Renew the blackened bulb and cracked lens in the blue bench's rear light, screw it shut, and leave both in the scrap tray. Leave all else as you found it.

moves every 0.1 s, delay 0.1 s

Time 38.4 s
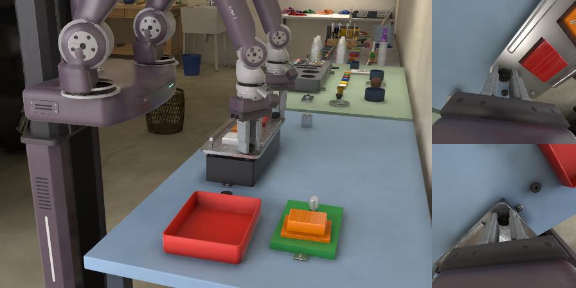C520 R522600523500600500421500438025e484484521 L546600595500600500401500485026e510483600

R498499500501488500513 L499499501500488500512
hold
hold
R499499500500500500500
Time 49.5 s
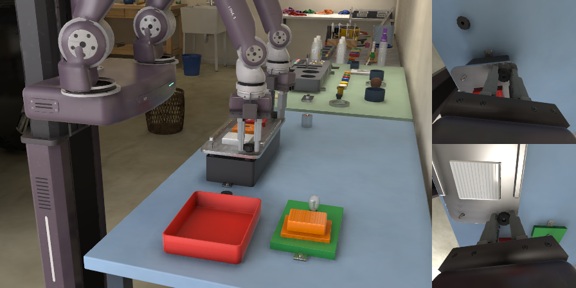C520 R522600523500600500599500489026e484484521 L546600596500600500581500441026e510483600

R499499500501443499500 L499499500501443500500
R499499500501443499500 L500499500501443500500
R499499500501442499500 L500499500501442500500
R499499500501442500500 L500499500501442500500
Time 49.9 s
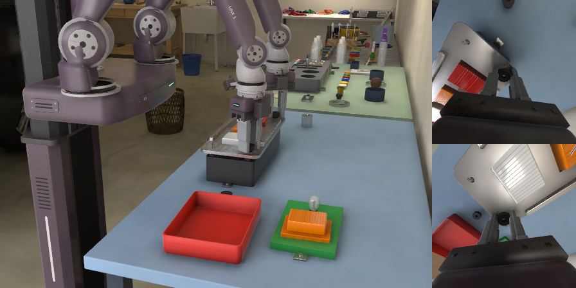C520 R522600523500600500564500577026e484484521 L545600596500600499594500534026e510483601

R499499500501443500500 L500499500501443500500
R499499500501443500500 L500499500501443500500
R498499500501442500500 L500499500501442500500
R498499500501442500500 L500499500501442500500
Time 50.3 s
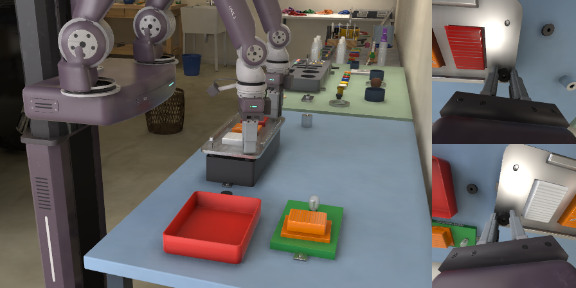C520 R522600523500600499493501600026e483484521 L545600596500600500544500590026e510483600

R498499500501443500500 L500499500501443500500
R498499500501443500500 L500499500501443500500
R499499500501442500500 L500499501501442500500
R499499500501442500500 L500499501501442500500
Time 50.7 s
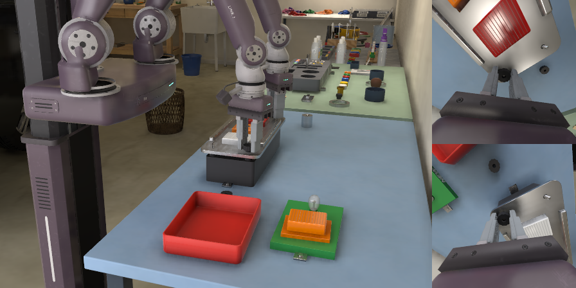C520 R522600523501600500413501550026e483484521 L545600595500600499450501587026e510483600

R499499500501443500500 L500499501501443501500
R499499499500442500500 L500499501501443501500
R499499499500442500500 L500499501501442501500
R499499499500442500500 L500499501501442501500
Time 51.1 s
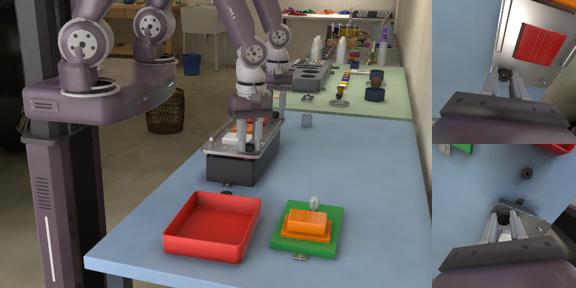C520 R522600523500600500403500476026e483484521 L546600595500600499404500528026e510483601

R499499499500455499500 L500499501501456501500
R499499500500479500500 L499499501501479501500
R499499500500495500512 L499499501500495501511
hold
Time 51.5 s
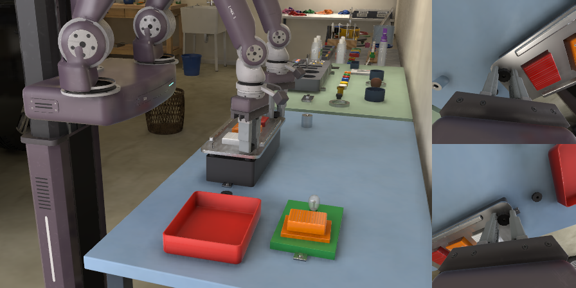C520 R522600523500600500444500417026e483484521 L546600595500600500410500456026e510483600

hold
L499499500501500500500
hold
hold
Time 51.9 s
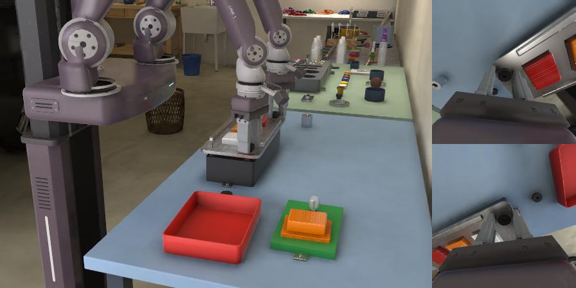C520 R522600523500600500444500417038e483484521 L546600596500600500410500456037e510483601

hold
R499500499500524500500 L499499500500524500500
R499500499500547500500 L499499500499548500500
R499499500500556500500 L499499500499556500500
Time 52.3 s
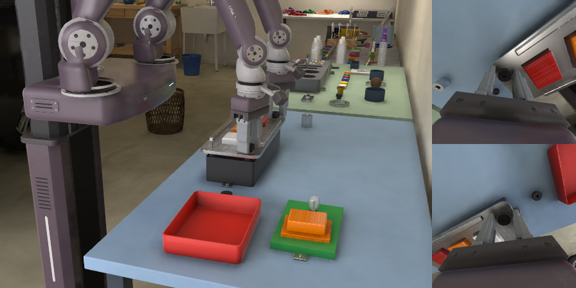C520 R522600523500600500433500426038e483484521 L546600596500600500405500469037e510483600

R499499500500556500500 L499499500500556500500
R499499500500556500500 L499499499500557500500
R499499500500557500500 L499499499500557500500
R499499500499557501500 L499499500499556500500
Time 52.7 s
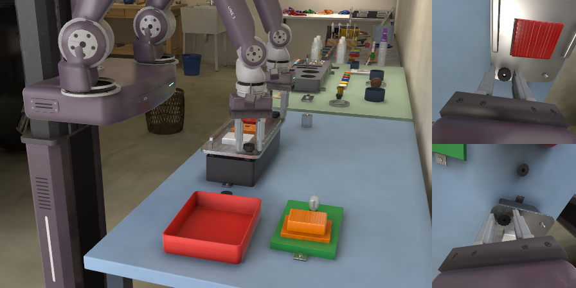C520 R522600523500600500400500490038e483484520 L546600596500600500409500542037e510483600

R499499500499556501500 L499499500499556500500
R499500500500556500500 L499499500500556500500
R499500500500557500500 L499499500500557499500
R499499499500557500500 L498499500499557500500
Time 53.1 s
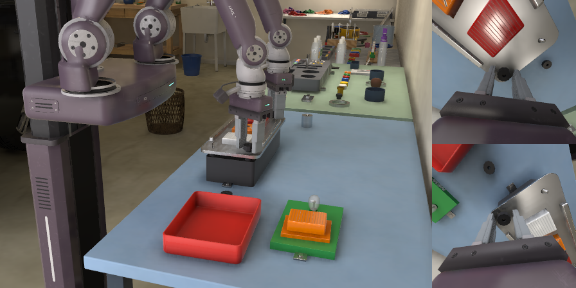C520 R522600523500600500435500576038e483484521 L546600596500600500482500598037e510483600

R499499499500556500500 L499499500500556500500
R499499500500556500500 L499499500500556500500
R499499500500557501500 L499499499500557500500
R499499500500557501500 L499499500499557500500
